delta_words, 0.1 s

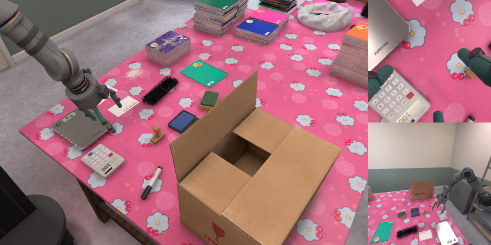R -296 702 720, 18 95 25, 58 -31 75, 106. Base. Camera 848, -2 71 70, 100 3 0

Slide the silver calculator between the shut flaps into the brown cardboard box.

R right 15 down 45 near 1 tipaway 2 tipright 2
